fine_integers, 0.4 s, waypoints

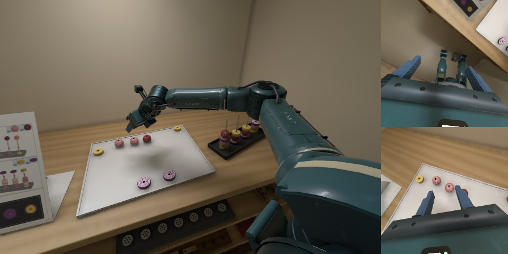R 652 -250 126, 68 19 -71, 26 -96 0, 52. L 375 181 323, 0 0 -100, 0 -100 0, 110. Base. Head -41 31. Camera 97 -59 447, 65 -56 -51, -66 -76 0
65225,-24971,12570,-27887,-3739,-11540,5194,37549,18077,32322,-31406,-28,-11,11000,0,0,0,-7147,5402

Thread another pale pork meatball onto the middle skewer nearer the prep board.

73034,-19190,6127,-27859,-3902,-11624,5194,37539,18065,32349,-31414,-25,0,11000,3,-2,0,-7136,5402
